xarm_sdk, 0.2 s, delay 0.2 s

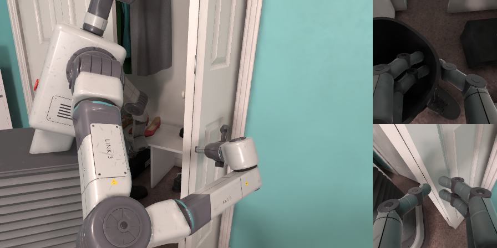R 473 -178 746, 5 90 -44, 96 -16 -22, 10, tips 0 -14 146, 12 13 147, -12 13 147. L 313 683 291, -41 60 -69, 83 56 0, 9, tips 0 7 145, 12 -24 146, -12 -15 147. Camera 88 -883 1153, 37 86 -36, 92 -38 5
right.set_servo_cartesian([472.7, -178.0, 746.4, -153.3, -60.6, 56.8])
right.set_gripper_position(70)
right.move_thumb(0.0, -14.3, 145.6)
right.move_index(11.5, 13.3, 146.9)
right.move_middle(-11.5, 13.3, 146.9)
left.set_servo_cartesian([312.9, 683.3, 291.4, -179.6, -46.2, 124.0])
left.set_gripper_position(60)
left.move_thumb(0.0, 6.7, 144.6)
left.move_index(11.5, -23.9, 146.2)
left.move_middle(-11.5, -14.8, 146.8)

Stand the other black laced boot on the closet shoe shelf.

right.set_servo_cartesian([472.7, -177.9, 746.5, -153.3, -60.6, 56.8])
right.set_gripper_position(75)
right.move_thumb(0.0, -14.9, 145.6)
right.move_index(11.5, 13.0, 147.1)
right.move_middle(-11.5, 13.0, 147.1)
left.set_servo_cartesian([314.4, 684.1, 300.8, -179.9, -46.5, 124.3])
left.set_gripper_position(0)
left.move_thumb(0.0, -2.4, 140.6)
left.move_index(11.5, -17.2, 144.2)
left.move_middle(-11.5, -4.4, 143.6)
